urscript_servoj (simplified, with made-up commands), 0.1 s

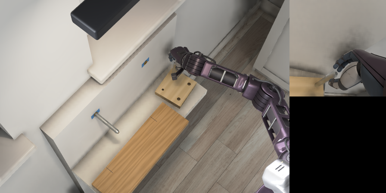R joints 50 45 -46 77 28 -65 50, 628 -339 125, 10 -5 -99, 90 -41 12, 25, tips 12 21 105, 20 58 106, 5 58 105, -9 34 55, -18 33 50. Torso joints 626. Base. Camera 189 351 1569, 27 -32 -91, -76 -65 0
servoj([0.8699, 0.7795, -0.8002, 1.3370, 0.4893, -1.1329, 0.8676])
rq_move(176)
set_thumb([0.012, 0.021, 0.105])
set_index([0.020, 0.058, 0.106])
set_middle([0.005, 0.058, 0.105])
set_ring([-0.009, 0.034, 0.055])
set_little([-0.018, 0.033, 0.050])
set_torso([0.626])
set_base([0.000, 0.000, 0.0000])

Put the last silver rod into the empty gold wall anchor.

servoj([0.8670, 0.7457, -0.8062, 1.2540, 0.5142, -1.1030, 0.8328])
rq_move(177)
set_middle([0.005, 0.058, 0.106])
set_little([-0.017, 0.033, 0.050])
set_base([0.000, 0.000, -0.0005])
